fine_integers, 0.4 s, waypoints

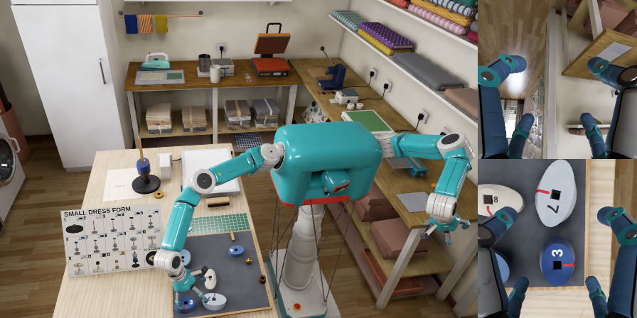R 413 -612 91, 1 36 -93, 69 -68 -25, 105, tips 0 -60 123, 60 0 123, 0 59 124, -60 0 123. L 474 260 375, -23 59 -77, -48 -76 -44, 84, tips 0 48 123, 49 0 123, 0 -49 123, -49 0 123. Base. Camera 1160 -623 1257, -79 16 -60, 18 98 4
41254,-61176,9102,-26037,-10294,-2071,10546,0,-5968,12345,5976,0,12332,0,5918,12366,-5986,0,12302,47401,26001,37496,-24617,5443,4973,8429,0,4838,12260,4949,0,12305,0,-4930,12300,-4859,0,12339,0,0,0

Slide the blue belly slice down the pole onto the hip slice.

41182,-61092,4932,-25991,-10402,-2038,10583,0,-5975,12342,5932,0,12301,0,5953,12360,-5994,0,12294,47395,25995,37489,-24615,5442,4971,8452,0,4842,12258,4959,0,12305,0,-4962,12300,-4867,0,12320,27,0,0
